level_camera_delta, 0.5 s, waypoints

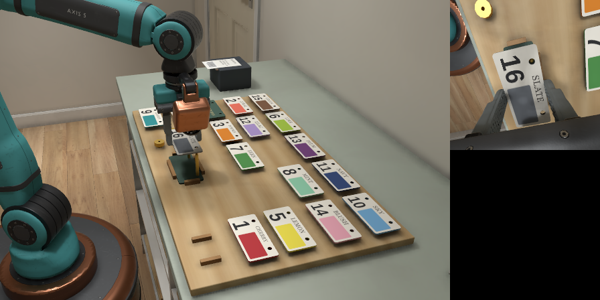R -93 466 890, 0 100 0, 95 0 30, 54. Camera 565, 0 49 87, 100 0 0

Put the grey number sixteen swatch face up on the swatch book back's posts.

R500534500500500500490
